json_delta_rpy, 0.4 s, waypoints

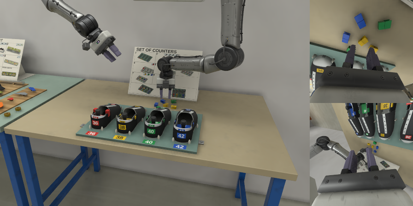R 161 -204 309, 0 70 -71, 0 -71 -70, 27. L -48 -13 66, -1 0 -100, -19 98 0, 32. Base. Camera 1134 217 538, -89 -22 -39, -24 97 2

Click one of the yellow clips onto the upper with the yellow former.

{"right": {"position": {"x": -0.3, "y": 0.2, "z": 0.0}}, "left": {"position": {"x": -3.6, "y": 2.1, "z": 0.2}, "rotation": {"roll": -0.2, "pitch": -0.3, "yaw": 33.6}}}
